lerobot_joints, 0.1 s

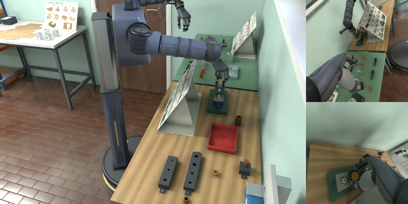R joints 81 15 -101 88 59 -106 141, 540 -94 933, 0 0 -100, 39 -92 0, 31, tips 15 24 124, 24 69 125, 6 70 125, -10 41 62, -22 40 56. L joints 103 90 -98 103 123 -75 -60, 418 399 1093, 0 0 -100, -33 94 0, 57, tips 15 -11 124, 24 -82 125, 6 -83 126, -10 -40 66, -21 -40 59. Torso joints 758. Base. Camera -6 -1329 1672, 9 82 -56, 99 -13 -4
{"right_j1.pos": 80.8, "right_j2.pos": 14.7, "right_j3.pos": -100.9, "right_j4.pos": 88.1, "right_j5.pos": 58.7, "right_j6.pos": -106.2, "right_j7.pos": 141.4, "right_grip.pos": 32, "right_thumb_x.pos": 14.6, "right_thumb_y.pos": 23.6, "right_thumb_z.pos": 124.1, "right_index_x.pos": 24.0, "right_index_y.pos": 68.9, "right_index_z.pos": 124.9, "right_middle_x.pos": 6.3, "right_middle_y.pos": 69.5, "right_middle_z.pos": 124.7, "right_ring_x.pos": -10.0, "right_ring_y.pos": 40.5, "right_ring_z.pos": 61.7, "right_little_x.pos": -22.1, "right_little_y.pos": 40.3, "right_little_z.pos": 55.9, "left_j1.pos": 102.7, "left_j2.pos": 89.7, "left_j3.pos": -97.5, "left_j4.pos": 103.1, "left_j5.pos": 122.9, "left_j6.pos": -75.2, "left_j7.pos": -60.1, "left_grip.pos": 59, "left_thumb_x.pos": 15.3, "left_thumb_y.pos": -10.8, "left_thumb_z.pos": 124.5, "left_index_x.pos": 23.7, "left_index_y.pos": -82.2, "left_index_z.pos": 125.3, "left_middle_x.pos": 6.3, "left_middle_y.pos": -82.6, "left_middle_z.pos": 125.5, "left_ring_x.pos": -9.7, "left_ring_y.pos": -40.1, "left_ring_z.pos": 65.8, "left_little_x.pos": -21.1, "left_little_y.pos": -39.6, "left_little_z.pos": 59.2, "t1.pos": 758.2, "forward.pos": 0.0, "left.pos": 0.0, "turn_left.pos": 0.0}

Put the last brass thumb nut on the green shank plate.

{"right_j1.pos": 81.0, "right_j2.pos": 14.5, "right_j3.pos": -101.6, "right_j4.pos": 87.8, "right_j5.pos": 59.0, "right_j6.pos": -105.6, "right_j7.pos": 141.7, "right_grip.pos": 32, "right_thumb_x.pos": 14.2, "right_thumb_y.pos": 23.8, "right_thumb_z.pos": 124.2, "right_index_x.pos": 24.0, "right_index_y.pos": 69.9, "right_index_z.pos": 124.8, "right_middle_x.pos": 6.3, "right_middle_y.pos": 69.7, "right_middle_z.pos": 124.6, "right_ring_x.pos": -10.0, "right_ring_y.pos": 40.5, "right_ring_z.pos": 63.3, "right_little_x.pos": -21.7, "right_little_y.pos": 39.9, "right_little_z.pos": 57.8, "left_j1.pos": 102.4, "left_j2.pos": 89.8, "left_j3.pos": -97.9, "left_j4.pos": 103.1, "left_j5.pos": 122.8, "left_j6.pos": -74.7, "left_j7.pos": -60.5, "left_grip.pos": 59, "left_thumb_x.pos": 15.3, "left_thumb_y.pos": -11.1, "left_thumb_z.pos": 124.5, "left_index_x.pos": 23.7, "left_index_y.pos": -82.4, "left_index_z.pos": 125.3, "left_middle_x.pos": 6.2, "left_middle_y.pos": -82.9, "left_middle_z.pos": 125.5, "left_ring_x.pos": -9.8, "left_ring_y.pos": -40.2, "left_ring_z.pos": 65.4, "left_little_x.pos": -20.9, "left_little_y.pos": -39.6, "left_little_z.pos": 59.3, "t1.pos": 762.0, "forward.pos": 0.0, "left.pos": 0.0, "turn_left.pos": 0.0}
